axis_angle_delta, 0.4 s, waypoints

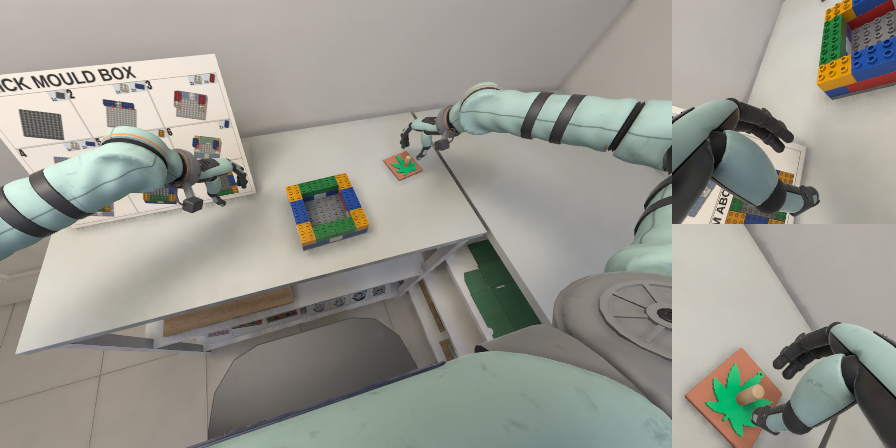R 549 -362 69, 0 1 -100, 95 32 0, 39, tips 12 14 105, 20 65 105, 5 65 105. L 505 99 87, 0 0 -100, -70 71 0, 46, tips 13 -10 104, 20 -69 105, 6 -68 106. Base. Head -15 53. Camera 139 -21 530, 46 -16 -87, -26 -96 4

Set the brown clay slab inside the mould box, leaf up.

right position: 0.0 0.1 -0.4; gripper: 3.8; thumb: 0.0 0.2 0.0; index: 0.0 0.0 0.0; middle: 0.0 -0.1 0.0
left position: 0.0 0.0 0.0; rotation: -0.99 0.13 -0.04 0.1; gripper: 4.6; thumb: 0.0 0.0 0.0; index: 0.0 -0.1 0.0; middle: 0.0 -0.1 0.0
base: 0.0 0.0 0.0
